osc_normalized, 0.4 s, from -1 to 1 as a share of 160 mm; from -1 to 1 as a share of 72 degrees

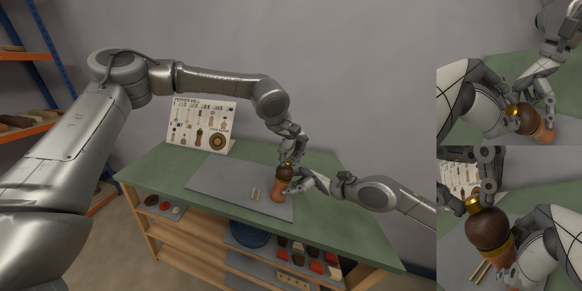R 576 -87 71, -13 80 -58, 99 16 0, 37, tips 14 24 134, 26 76 135, 7 77 135, -11 46 60. L 574 -81 179, 1 0 -100, -65 76 0, 17, tips 16 -35 134, 26 -67 135, 6 -68 135, -11 -46 60. Base. Head 17 30. Camera 142 26 461, 83 25 -50, 28 -96 0

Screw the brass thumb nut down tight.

[-0.001, -0.001, 0.000, 0.000, 0.000, 0.000, 0.58, 0.000, 0.001, 0.000, 0.000, 0.000, 0.000, 0.000, 0.000, 0.000, 0.000, 0.000, 0.000, -0.004, -0.001, 0.002, 0.001, 0.000, -0.007, 0.62, -0.002, 0.037, 0.003, 0.002, -0.030, 0.004, 0.000, -0.024, 0.005, 0.000, 0.000, 0.000, 0.000, 0.000, 0.000, 0.000, 0.000]
